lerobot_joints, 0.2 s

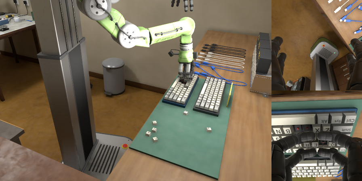R joints -39 18 14 63 139 108 108, 489 96 847, 14 -3 -99, 25 97 0, 3, tips 18 -10 131, 18 10 131, -18 9 131, -18 -9 130. L joints 39 -6 94 30 106 164 -168, 423 476 1116, 0 0 -100, 56 -83 0, 126, tips 18 74 147, 18 -74 147, -18 -74 147, -18 74 147. Torso joints 807. Base. Camera 429 -938 1378, -17 84 -52, 98 20 0
{"right_j1.pos": -39.0, "right_j2.pos": 18.0, "right_j3.pos": 13.7, "right_j4.pos": 62.6, "right_j5.pos": 138.7, "right_j6.pos": 108.2, "right_j7.pos": 108.4, "right_grip.pos": 3, "right_thumb_x.pos": 18.4, "right_thumb_y.pos": -9.6, "right_thumb_z.pos": 130.6, "right_index_x.pos": 18.4, "right_index_y.pos": 9.5, "right_index_z.pos": 130.7, "right_middle_x.pos": -18.4, "right_middle_y.pos": 9.0, "right_middle_z.pos": 130.6, "right_ring_x.pos": -18.4, "right_ring_y.pos": -8.7, "right_ring_z.pos": 130.3, "left_j1.pos": 39.1, "left_j2.pos": -5.6, "left_j3.pos": 93.6, "left_j4.pos": 30.2, "left_j5.pos": 106.3, "left_j6.pos": 163.5, "left_j7.pos": -168.5, "left_grip.pos": 100, "left_thumb_x.pos": 18.4, "left_thumb_y.pos": 74.0, "left_thumb_z.pos": 146.6, "left_index_x.pos": 18.4, "left_index_y.pos": -74.1, "left_index_z.pos": 146.5, "left_middle_x.pos": -18.4, "left_middle_y.pos": -74.1, "left_middle_z.pos": 146.5, "left_ring_x.pos": -18.4, "left_ring_y.pos": 74.1, "left_ring_z.pos": 146.5, "t1.pos": 807.3, "forward.pos": 0.0, "left.pos": 0.0, "turn_left.pos": 0.0}

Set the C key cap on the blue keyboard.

{"right_j1.pos": -37.7, "right_j2.pos": 16.1, "right_j3.pos": 14.8, "right_j4.pos": 64.5, "right_j5.pos": 138.5, "right_j6.pos": 110.0, "right_j7.pos": 107.6, "right_grip.pos": 11, "right_thumb_x.pos": 18.4, "right_thumb_y.pos": -17.6, "right_thumb_z.pos": 130.6, "right_index_x.pos": 18.4, "right_index_y.pos": 17.5, "right_index_z.pos": 130.7, "right_middle_x.pos": -18.4, "right_middle_y.pos": 17.0, "right_middle_z.pos": 130.5, "right_ring_x.pos": -18.4, "right_ring_y.pos": -17.7, "right_ring_z.pos": 130.3, "left_j1.pos": 39.0, "left_j2.pos": -5.5, "left_j3.pos": 93.5, "left_j4.pos": 30.2, "left_j5.pos": 106.3, "left_j6.pos": 163.5, "left_j7.pos": -168.4, "left_grip.pos": 100, "left_thumb_x.pos": 18.4, "left_thumb_y.pos": 74.0, "left_thumb_z.pos": 146.6, "left_index_x.pos": 18.4, "left_index_y.pos": -74.1, "left_index_z.pos": 146.5, "left_middle_x.pos": -18.4, "left_middle_y.pos": -74.1, "left_middle_z.pos": 146.5, "left_ring_x.pos": -18.4, "left_ring_y.pos": 74.1, "left_ring_z.pos": 146.5, "t1.pos": 807.4, "forward.pos": -0.2, "left.pos": 0.0, "turn_left.pos": 0.0}
